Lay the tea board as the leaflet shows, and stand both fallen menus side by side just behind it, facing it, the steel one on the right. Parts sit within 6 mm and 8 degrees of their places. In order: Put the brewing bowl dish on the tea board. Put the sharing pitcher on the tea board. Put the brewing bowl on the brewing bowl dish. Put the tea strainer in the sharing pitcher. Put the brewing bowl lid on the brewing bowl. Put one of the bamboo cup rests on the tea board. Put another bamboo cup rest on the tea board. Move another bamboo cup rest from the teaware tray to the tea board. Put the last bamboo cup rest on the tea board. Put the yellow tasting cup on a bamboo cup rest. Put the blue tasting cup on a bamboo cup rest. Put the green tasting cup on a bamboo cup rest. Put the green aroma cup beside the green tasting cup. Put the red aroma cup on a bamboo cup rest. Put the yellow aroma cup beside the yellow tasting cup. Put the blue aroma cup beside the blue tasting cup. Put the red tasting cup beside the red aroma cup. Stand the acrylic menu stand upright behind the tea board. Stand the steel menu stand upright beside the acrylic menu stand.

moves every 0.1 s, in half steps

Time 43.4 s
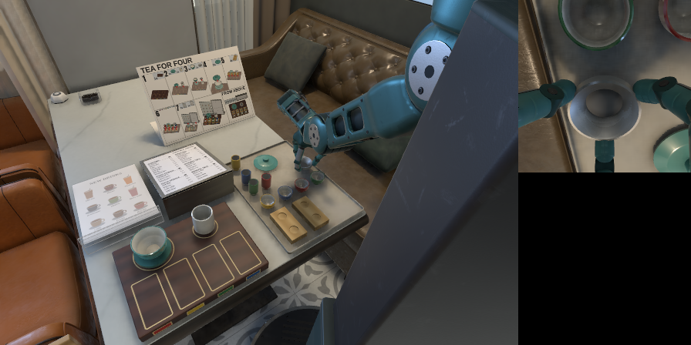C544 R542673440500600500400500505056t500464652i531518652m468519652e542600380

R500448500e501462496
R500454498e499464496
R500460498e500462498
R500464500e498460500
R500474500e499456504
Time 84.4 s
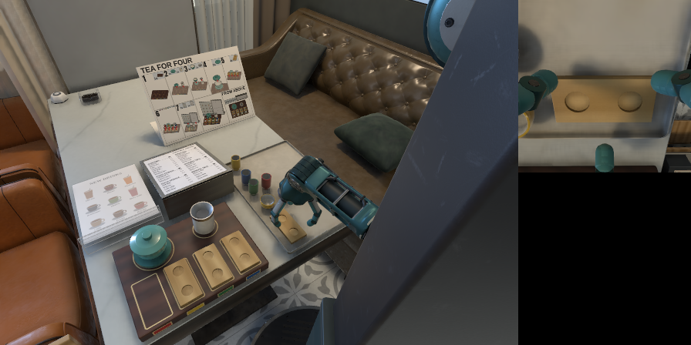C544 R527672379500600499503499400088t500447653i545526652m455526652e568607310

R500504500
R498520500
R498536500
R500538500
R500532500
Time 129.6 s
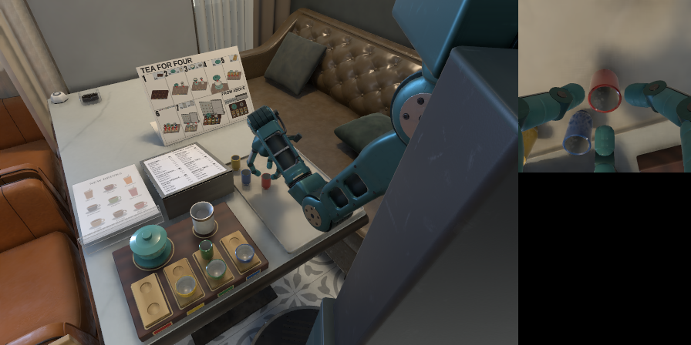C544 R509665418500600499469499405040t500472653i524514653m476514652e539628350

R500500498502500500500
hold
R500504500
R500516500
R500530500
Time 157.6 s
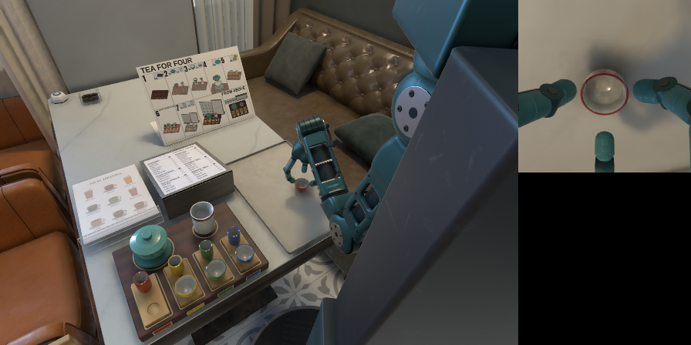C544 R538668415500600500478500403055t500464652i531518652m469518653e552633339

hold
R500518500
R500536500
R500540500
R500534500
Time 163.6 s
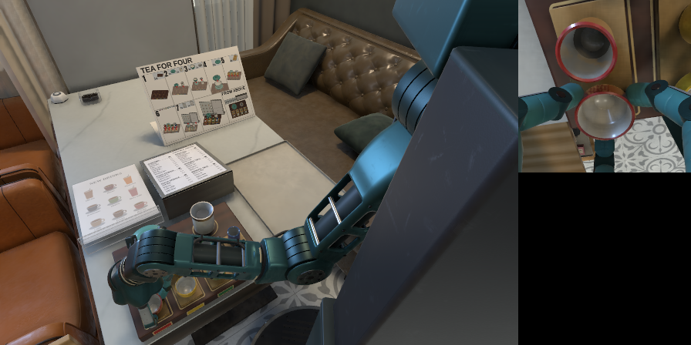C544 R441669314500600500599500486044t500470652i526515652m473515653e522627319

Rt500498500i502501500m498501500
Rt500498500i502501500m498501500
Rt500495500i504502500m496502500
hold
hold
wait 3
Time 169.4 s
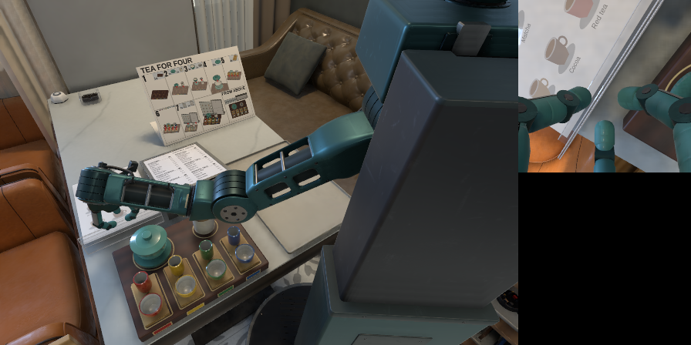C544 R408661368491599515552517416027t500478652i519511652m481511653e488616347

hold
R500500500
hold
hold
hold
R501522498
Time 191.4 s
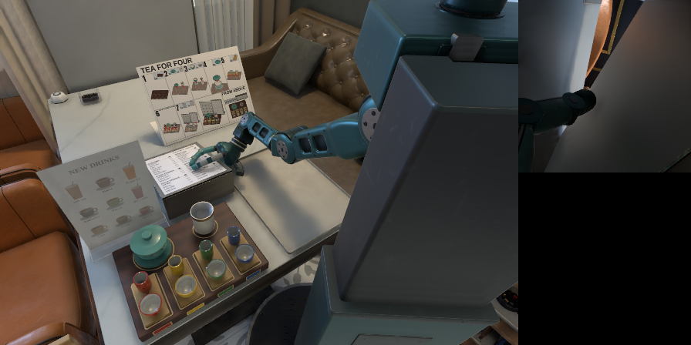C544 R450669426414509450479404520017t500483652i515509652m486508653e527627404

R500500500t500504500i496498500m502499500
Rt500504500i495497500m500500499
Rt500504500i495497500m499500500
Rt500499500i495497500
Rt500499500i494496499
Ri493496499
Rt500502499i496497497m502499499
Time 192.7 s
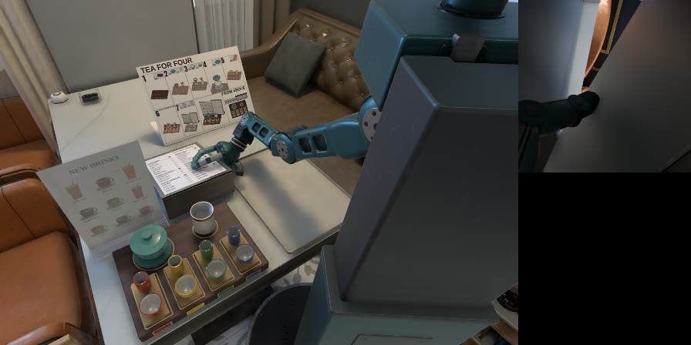C544 R450668426414508450480404520002t500486652i506503651m494504649e527627404

R502504500500500500500i474484477m520488484
R502494501503502505500i474483477m520487484
R504484501507502513500i474483477m520487484
R506472499513502519500i475483478m523487481
R507464494518502524500i475483478
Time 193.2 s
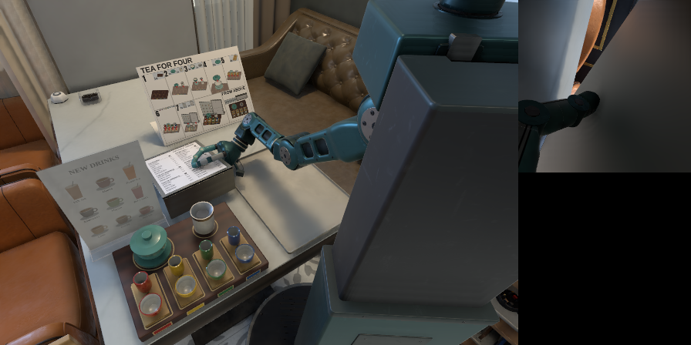C544 R450666426413504452488402515001t500486652i506503651m495503649e530631400

R508462492523502525500i475483478
R508462492525502527500t500527483i475483478
R508466490527500526500i475483478
R508468490529500524500i476483479
R508470490530502521500i476483479
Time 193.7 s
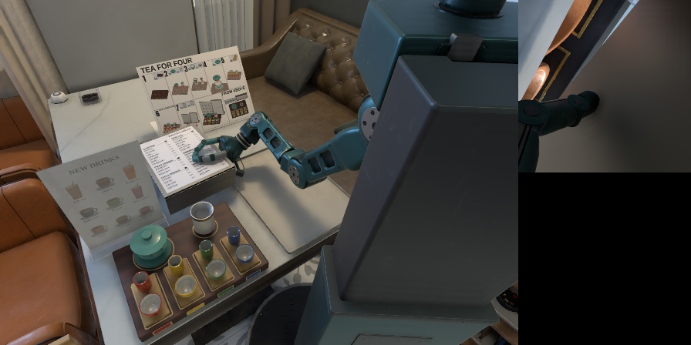C544 R452657424412496452509401491001t500486652i506503651m495503648e535640391

R507472488532502521500i476482479
R509476485532500521500i476482479
R509480485530500521500i476482479
R511484485530500521500i476482479
R511486485532500521500i477482479
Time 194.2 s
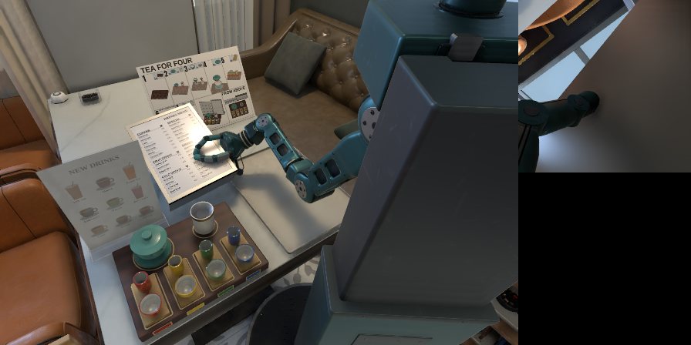C544 R454651420413495451526411463001t500486652i506503651m495503648e540645384

R510486483532500521500i477482479
R512490481532500519500i477482480
R511494479532500519500i477482480
R511496479532498519500i477482480
R513500476533498518500i477481480
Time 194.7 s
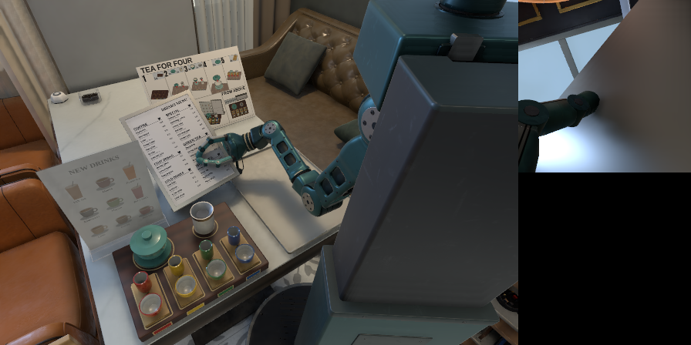C544 R457649415414496449539431439001t500486652i506503651m495503648e544649376

R515502476533500516500t499528482i478481480
R514508474533500516500t499528482i478481480
R514510474533500516500t499528482i478481480m521488482
R514514472533500515500t499528482i478481480
R516516473530502513500t499528482i478481480
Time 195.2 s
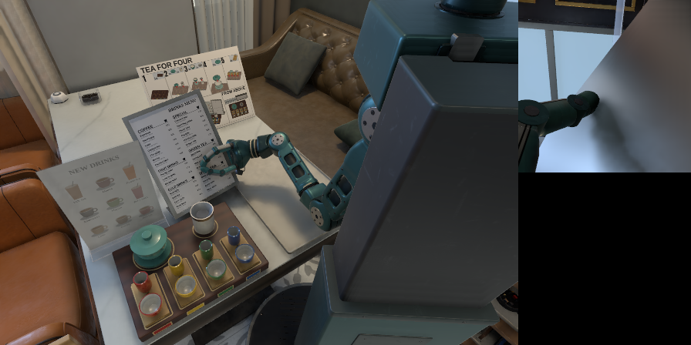C544 R461652408415500448547459422001t500486652i506503651m495503648e549653366

R515518476526502512500t499528482i472484475
R513518478523502509500t499528482
R511516479520502507500t499528482
R508512483516502506500t499528482
R504506491t499528482
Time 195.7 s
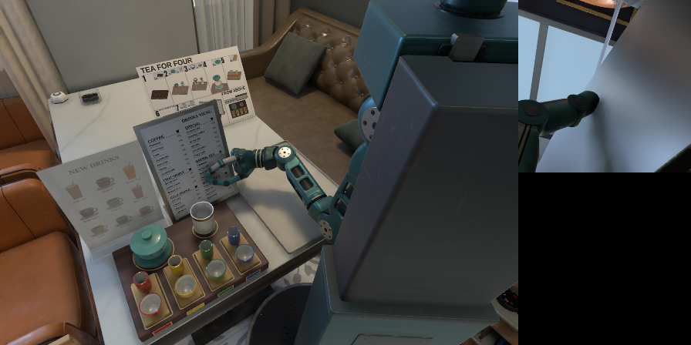C544 R464656403414504450548480415001t500486652i506503651m495503648e553654358

R501502498502500501500t499528482
Rt499528482
Rt499528482
Rt499528482
R502502500499500496500t499528482
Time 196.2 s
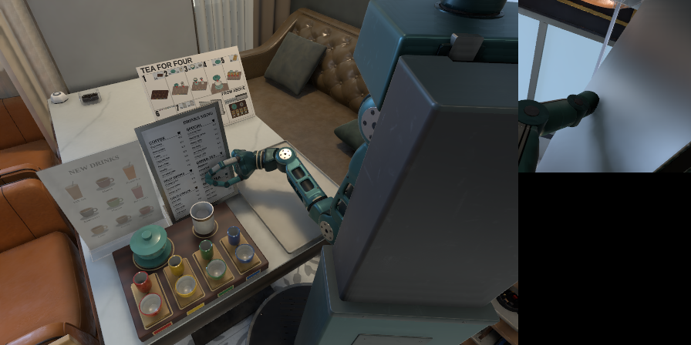C544 R465657402414503450549481415001t500486652i505503651m495503648e553654357

R502506500499500494500t499528482
R502506500499500494500t499528482
R500508500t499522487i478487483m517490487
R500506500t500508496i492495495m506496496
Rt500499500i501500500m500500501
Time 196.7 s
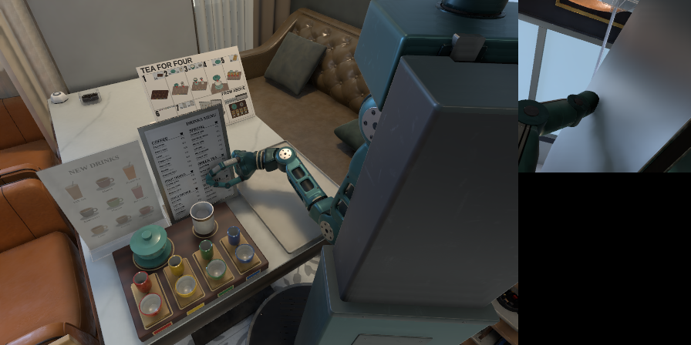C544 R465658402414505450548479415001t500486652i505503651m495503648e553654358

Rt500499500i501501500m499501500
Rt500498500i502501500m499501500
Rt500498499i501501499m498501499
Rt500495499i506504499m494503500
R498500500500498500500t500494500i512507500m490506502
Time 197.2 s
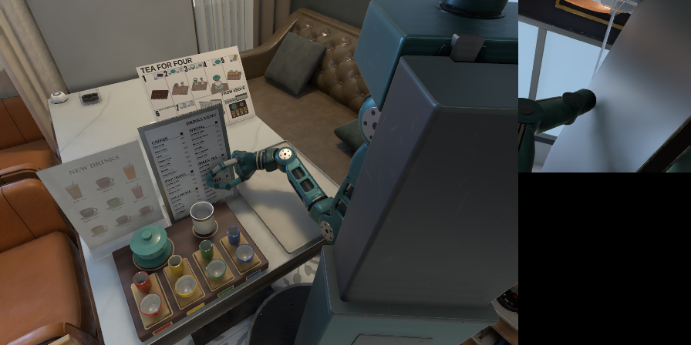C544 R465659402414506450548479415009t500482652i509505651m492505648e553654357

Rt500497500i513508500m487507503
R500500500i507504501m493504503
Ri502501501
hold
hold
hold
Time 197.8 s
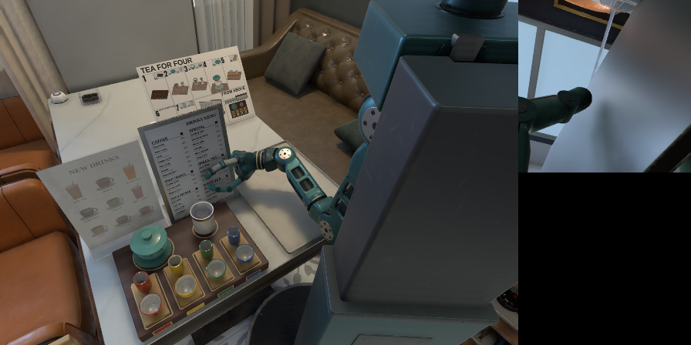C544 R465659402414506449549479415027t500478652i519511652m481511652e553654358

R522498513
R546494528
R561492536
R567490539t500496500i503502500m497502500
R570488540t500491500i508504500m492505500
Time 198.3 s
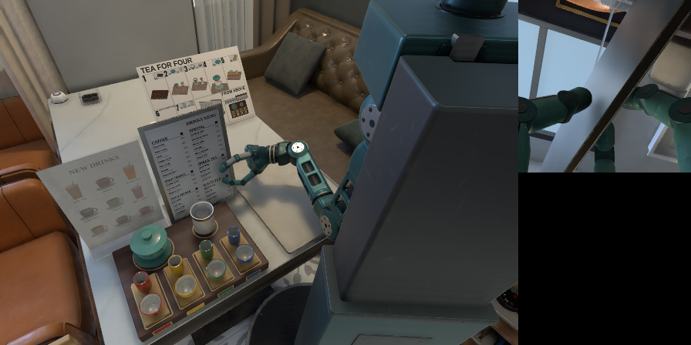C544 R477657409414506449549479415027t500478652i519511652m481511652e554654360

R571482538t500486500i512507500m487507500
R575466527
R579448517
R580436513
R579432511
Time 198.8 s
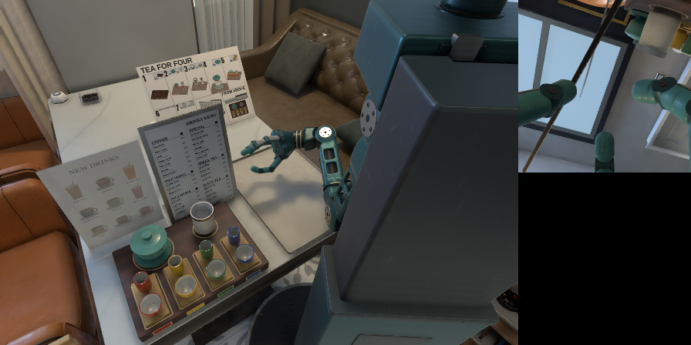C544 R498646416414506450548479415055t500464652i531518652m469518652e558653366

R579434511
R577436512
R566446510
R549458506
R526476504
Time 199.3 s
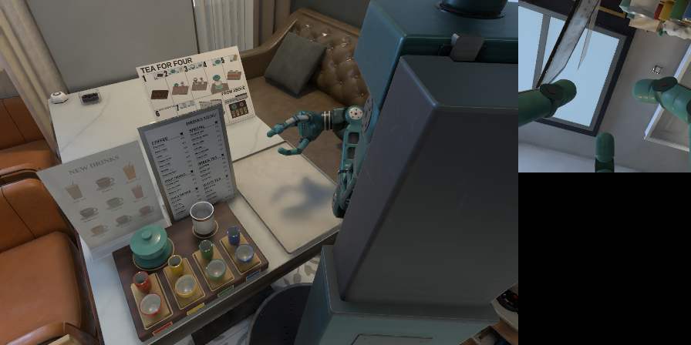C544 R517631419414506450548479415056t500464652i531518652m468518652e563651374

hold
hold
R500500500500500500500
hold
hold
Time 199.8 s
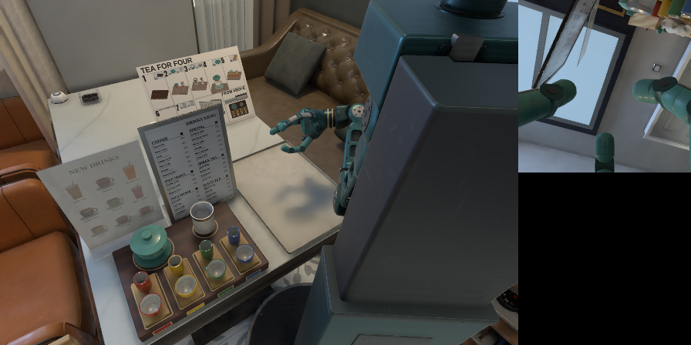C544 R518630419414506449548479415056t500464652i531518652m468518652e564651375

hold
hold
hold
hold
hold
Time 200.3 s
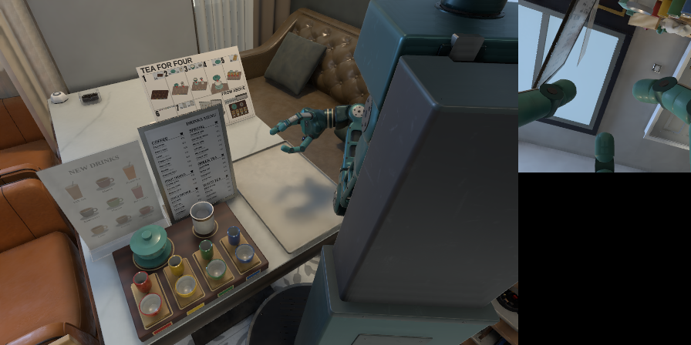C544 R518630419414506449549479415056t500464652i531518652m468518652e564651374

hold
hold
hold
hold
hold
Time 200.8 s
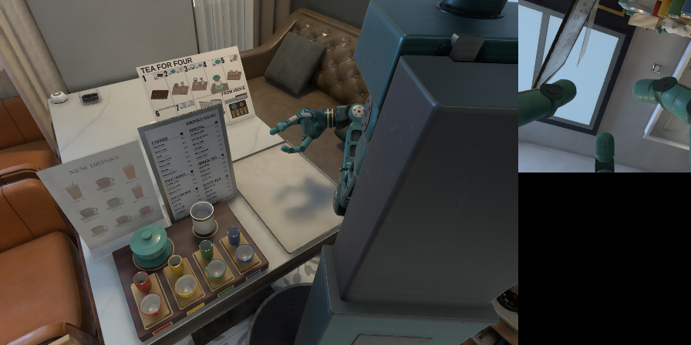C544 R518630419414506449549479415056t500464652i531518652m468518652e564651374

done
